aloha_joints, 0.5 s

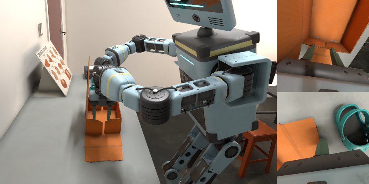R joints 104 54 -106 90 86 -72 38, 506 -360 12, -1 -4 -100, -1 -100 4, 0. L joints 97 18 -82 85 77 -93 -25, 518 60 94, 3 1 -100, -100 1 -3, 50. Torso joints 470. Base. Camera 545 923 594, -19 -90 -39, -98 17 8
[1.689, 0.314, -1.431, 1.480, 1.350, -1.625, -0.436, 0.46, 1.809, 0.936, -1.848, 1.571, 1.493, -1.259, 0.672, 0.00, 0.470, 0.000, 0.000, 0.000]

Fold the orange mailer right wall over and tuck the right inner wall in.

[1.678, 0.320, -1.439, 1.492, 1.340, -1.614, -0.429, 0.46, 1.869, 0.956, -1.795, 1.622, 1.546, -1.342, 0.683, 0.00, 0.469, 0.000, 0.000, 0.000]
